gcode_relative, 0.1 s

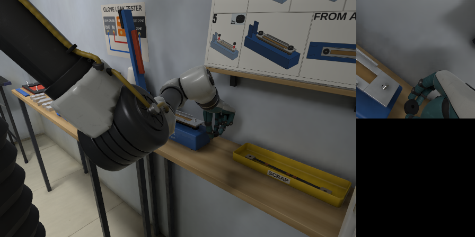R 448 -528 65, 2 -2 -100, 80 -60 3, 21, tips 15 28 124, 24 64 126, 6 63 124, -10 41 57, -22 41 52. Base. Camera -236 -478 424, 91 9 -41, 8 -100 -3

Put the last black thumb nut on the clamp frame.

G91 G1 X3.0 Y12.8 Z15.2 A0.0 B0.0 C3.7 S6.2
M100 (thumb) 0.1 2.2 -0.9
M100 (index) -0.7 -1.2 -0.6
M100 (ring) -0.9 1.1 -1.1
